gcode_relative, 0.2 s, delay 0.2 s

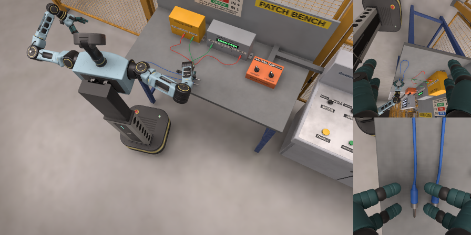R 239 -454 920, 0 0 -100, 99 -13 0, 30, tips 19 -22 109, 19 24 110, -19 25 110, -19 -24 110. L 364 331 1204, 2 -52 -85, 100 4 0, 112, tips 19 66 131, 19 -66 131, -19 -66 131, -19 66 131. Base. Camera -591 -777 2659, 29 19 -94, 24 -96 -12

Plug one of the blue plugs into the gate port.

T1 G91 G1 X0.0 Y0.2 Z-7.4 A0.0 B0.0 C0.0 S22.2
T1 M100 (thumb) 0.0 0.7 -1.1
T1 M100 (index) 0.0 -2.1 -0.9
T1 M100 (middle) 0.0 -2.7 -0.7
T1 M100 (ring) 0.0 1.4 -1.0
